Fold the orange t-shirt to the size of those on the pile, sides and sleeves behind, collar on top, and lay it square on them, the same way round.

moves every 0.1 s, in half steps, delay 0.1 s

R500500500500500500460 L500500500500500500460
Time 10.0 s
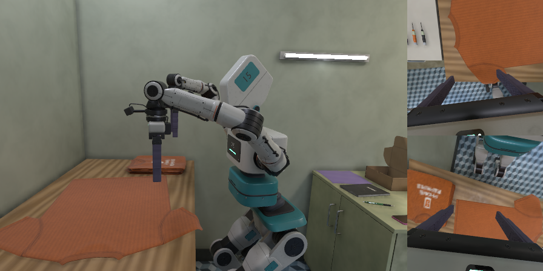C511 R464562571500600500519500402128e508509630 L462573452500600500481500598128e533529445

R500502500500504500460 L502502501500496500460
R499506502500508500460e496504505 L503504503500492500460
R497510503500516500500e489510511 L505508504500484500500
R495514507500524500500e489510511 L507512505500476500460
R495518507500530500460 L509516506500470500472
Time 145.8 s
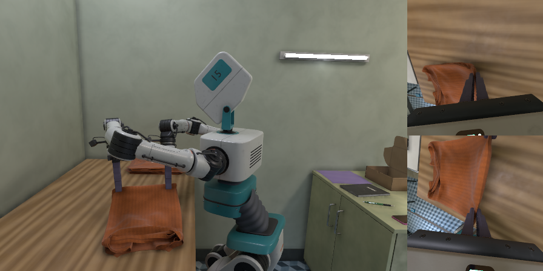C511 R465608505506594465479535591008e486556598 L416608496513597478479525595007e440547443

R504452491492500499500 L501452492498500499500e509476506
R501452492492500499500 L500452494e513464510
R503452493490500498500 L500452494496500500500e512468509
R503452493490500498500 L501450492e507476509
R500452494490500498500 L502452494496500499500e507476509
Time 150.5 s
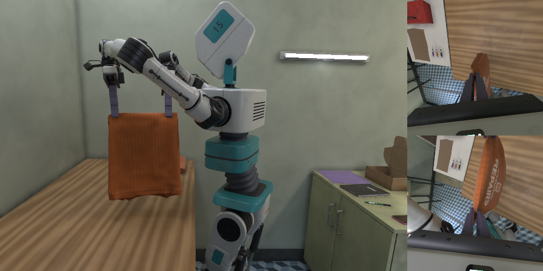C511 R466532501509586451481550584008e487501599 L417532491514595474479529594007e448480447

hold
hold
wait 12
R499500504 L498498506
R497498507500498500500 L496498509502500501500
R495498513502498501500 L495498513
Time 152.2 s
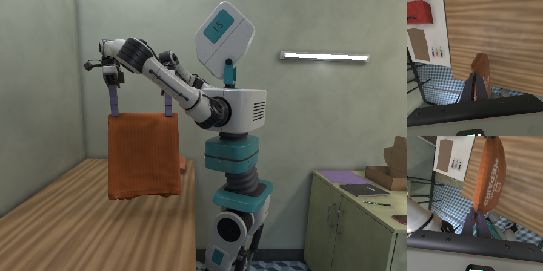C511 R466532501509586451481550584008e487501599 L417532492514595474479529594007e448480448

R494498515 L492498514502498501500
R493498517502500501500 L492498516504498501500
R492498520504498501500 L492498520504498501500
R490496524504498500500 L490498524504498501500
R489496528504498500500 L490498526506498502500
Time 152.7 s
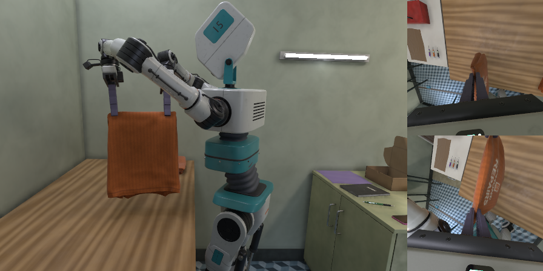C511 R464532505509588453479548585008e488500600 L415531496514596476478526594007e447480451

R485496533504498501500 L486498529506498502500
R486498535506496502500 L486496531505498504500
R485496539506496502500 L484496535505496504500
R481496544506498500500 L483496538507496503500
R478496550508498501500 L481496542507498503500
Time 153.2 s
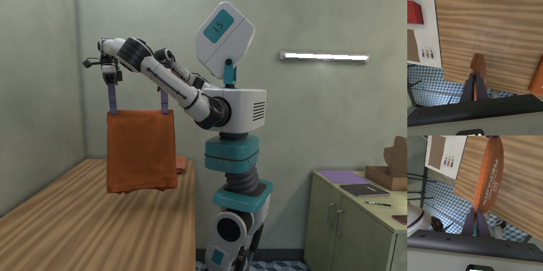C511 R460531516509590458476543587008e489499603 L411531506512598482475521595007e445479456

R478496551508496501500 L481496544507498503500
R477496553507494503500 L481496544509494504500e495494528
R476498555509494504500 L481496544511492504500e496494526
R477498558514492503500 L480496546512492503500e495500524
R476496561514488503500 L478496545514490503500e495502519
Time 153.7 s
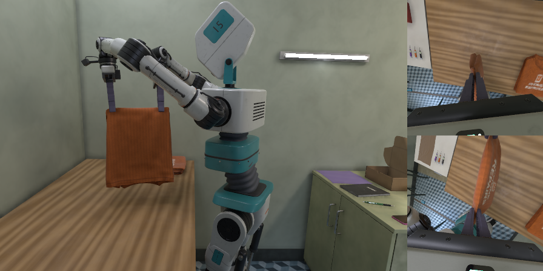C511 R453530530509593466471536589008e490498607 L405530518510599491470512595007e443478464

R473496563515488506500e512474503 L478496545516488504500
R472496566515488506500e514468501 L480496546516488504500
R474494567515488506500e515466500 L480496546516488504500
R472496566516488504500e514472497 L479496548516488502500
R469496567516488504500e515472495 L480498546516488502500
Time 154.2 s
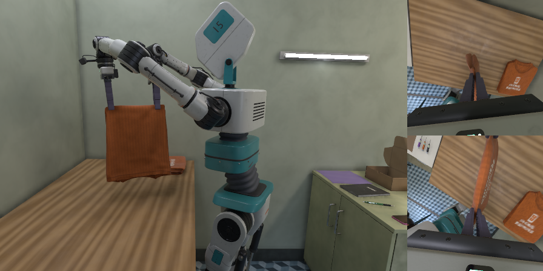C511 R447529547509597478461523589008e493492607 L400529529508600504460499592007e441479470

R469498567515488506500e510478495 L480498546516488504500
R470498566515486506500e509482495 L481496544515486506500
R470498566516486508500e509480495 L481496544515486506500
R468498565520484510500e509482493 L479498541515486506500
R465498566521484513500 L479500541515484506500
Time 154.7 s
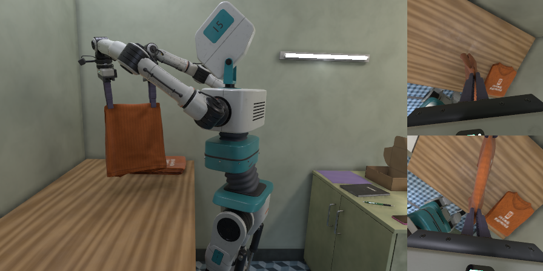C511 R438528567504600495448507585007e496486606 L394528543502598520449484584007e440480474

R464498563521484513500 L479498541514482508500
R464498565521482513500 L480498539514484508500
R462498564519482512500 L483498538514484508500
R460498564519484512500 L481498538514482508500
R460500564521484513500 L480498539514482508500
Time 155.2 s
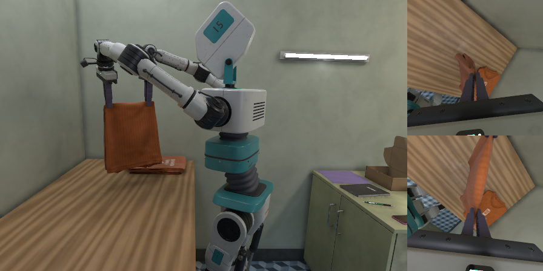C511 R427528585493599513435486575007e497484606 L389528554492594532438470572007e440481474

R460500564521482513500 L482500540514484508500
R461498562520482514500 L484500541514484508500
R461498562518482516500 L485500539513482510500
R458500563517482517500 L485498539513482511500
R456502562516482519500 L484498541511482511500e510486513
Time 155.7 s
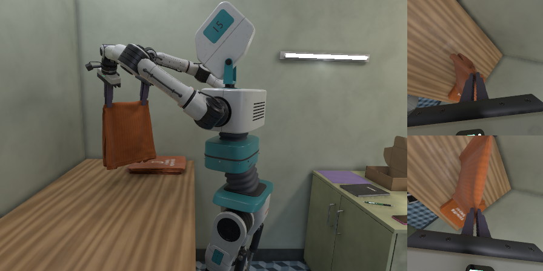C511 R417528602477593528427465559007e499484610 L384528565479589541430457557007e440481475

R454500562516482519500 L484498541511480511500
R454500562516480519500 L486498542513480511500
R452500561515480521500 L486500542513482511500
R452500561515482521500 L486500542511482511500
R454500562516482519500 L488500542511480511500e506494528
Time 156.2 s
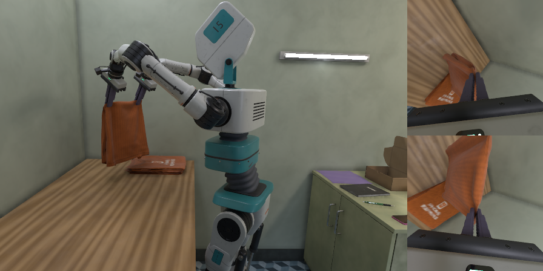C511 R404528619455582535427444539007e503486621 L380528576462581545426445539007e442477480

R455500560516480519500 L489500545510480513500e503498529
R456502558513480520500 L489502545510482513500
R458502559509482521500 L491502546508482512500e510496545
R459502559505482519500 L492502546506480511500e509504553
R461502560505480519500 L494502549505480510500e506510556
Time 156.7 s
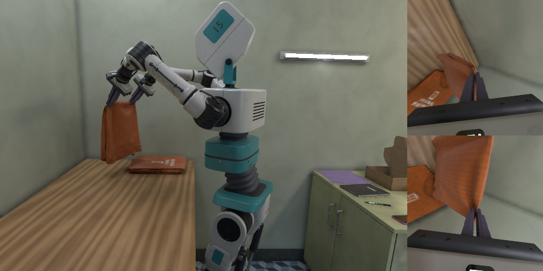C511 R392529636436568534433428519007e507492631 L377529589446573542427434520007e444476490

R463504556505480519500 L496504548504482512500e508512557
R465504551504482517500 L498504544504482512500e513510559
R467504545504484517500 L499504540505484510500
R471502542504486517500 L498504538503484508500
R474504539503488514500 L499504536503486508500
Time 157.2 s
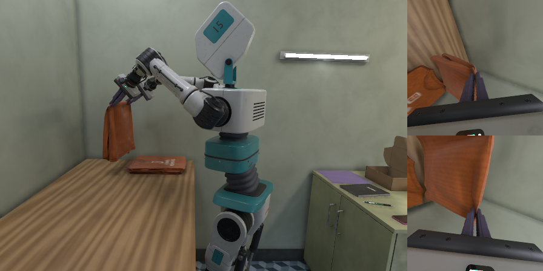C511 R382530650421556525443418505007e510501639 L376530601433566535432427506007e447479506

R477504536502488512500 L501504535503488508500e508524544
R479504531502490512500 L502504529502490507500e506526539
R481502527505492510500 L501504526502490507500
R484502524503492510500 L499502523502492505500
R488502519502492507500 L501502520502492505500
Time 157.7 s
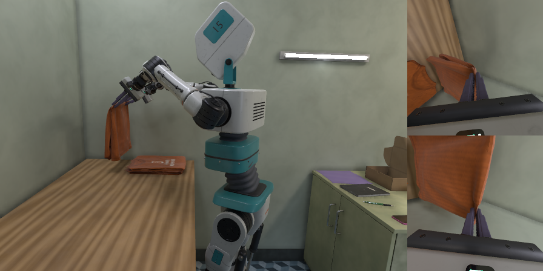C511 R376532659414547518452412498007e509508641 L376531610426561528436423498007e451485519

R490502515502494507500 L500500515e503518520
R491500512502496507500 L502500512501496503500e499518514
L500500504
L501500503
R500498500
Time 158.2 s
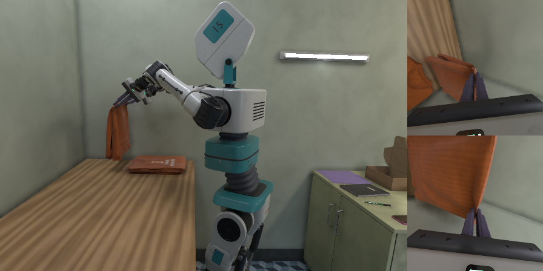C511 R374532662411543514456410495007e508512641 L376532613424559525438422494007e452490524

hold
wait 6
R500502500 L502502501
R502504501501500498500 L504506500
R506508502 L504510500
R506510500501500498500 L504510500501500498500
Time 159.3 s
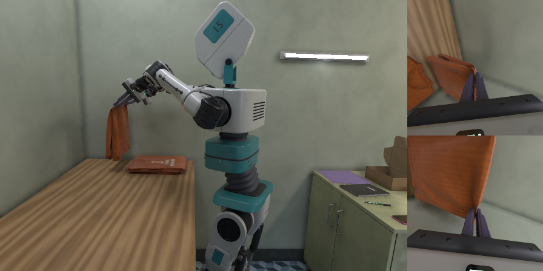C511 R374533662411544515455411495007e508512641 L377533613424559526438422494007e452490524

R508514501501500498500 L508514501
R510516502501500496500 L511518500501500498500
R513518501501500496500 L513520501501498498500
R514520501501500496500 L515520500501498496500
R518520503501500496500 L519522501
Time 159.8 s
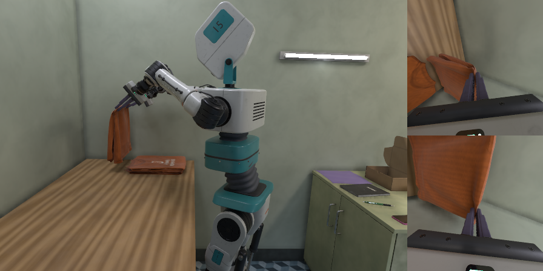C511 R377537663413546515453412495007e510513643 L379537613425560526436423494007e451490524

R521522502500500496500 L519522501501500496500
R521520502500500494500 L521522502500500496500
R522520500500500494500 L523520501500500494500
R525518501502500494500 L525520501500500494500
R527518502500500494500 L526516499500500494500
